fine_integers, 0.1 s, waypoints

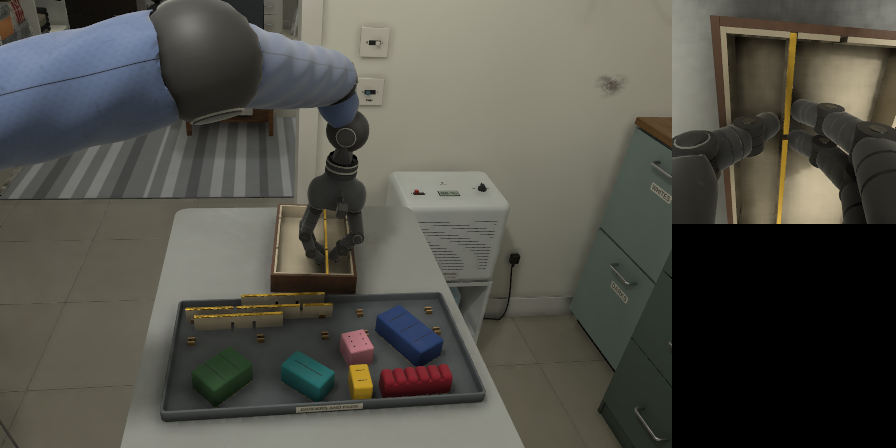R 876 47 42, -8 2 -100, -96 27 9, 8, tips 0 -15 176, 15 15 178, -15 15 178. Base. Camera 574 -820 677, 29 80 -53, 95 -31 6
87590,4696,4160,18661,-24592,-1042,789,0,-1541,17640,1517,1523,17791,-1517,1474,17795,0,0,0

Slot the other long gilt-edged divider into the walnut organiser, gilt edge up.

87565,4707,4216,18663,-24592,-1042,1290,0,-1745,17639,1517,1710,17795,-1517,1650,17797,-8,25,2
